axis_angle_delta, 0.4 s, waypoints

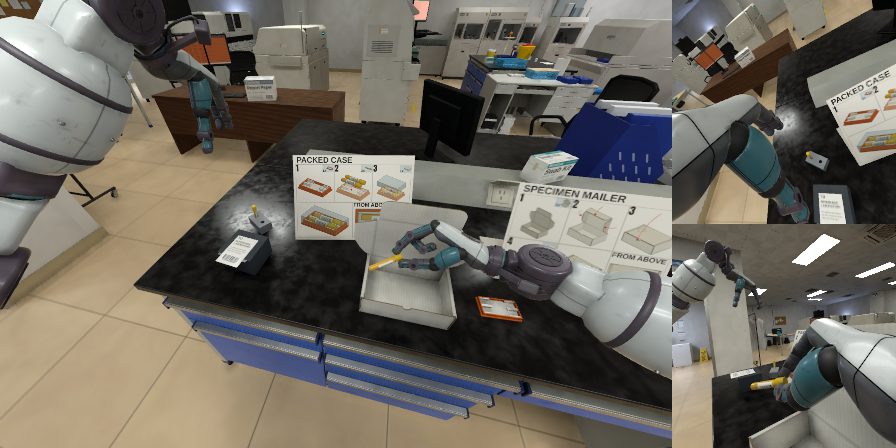R 536 -195 202, 10 82 -57, 79 28 54, 1, tips 21 44 153, 24 75 154, 9 56 79. L 763 222 420, 0 -1 -100, -100 0 0, 119, tips 22 14 152, 30 -130 154, 6 -130 154. Base. Camera 198 -7 623, 74 -7 -67, -9 -100 0

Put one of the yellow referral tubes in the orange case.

right position: -3.6 -13.6 -4.1; rotation: 0.26 0.84 -0.47 17.0; gripper: 0.0; thumb: 0.1 0.7 -0.2; index: 0.1 -0.7 -0.2; middle: 0.0 -0.1 0.1
left position: 0.0 0.0 0.0; rotation: 0.98 0.13 0.13 0.1
base: 0.0 0.0 0.0
